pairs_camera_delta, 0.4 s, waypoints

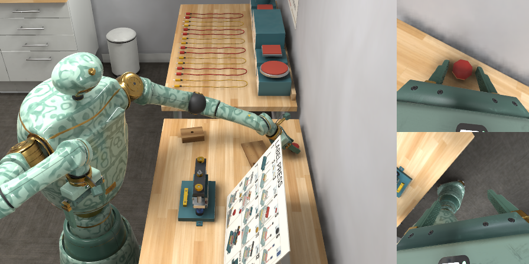R -316 223 1374, 3 79 61, -55 52 -65, 110. L 410 59 2072, 71 44 55, 24 58 -78, 63. Base. Camera 2147, -3 -79 -61

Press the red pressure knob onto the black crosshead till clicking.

R: position x=+0 y=+0 z=+0 | L: position x=+0 y=-1 z=+0 grip=-29 | base forward=+0 left=+0 turn_left=+0.0
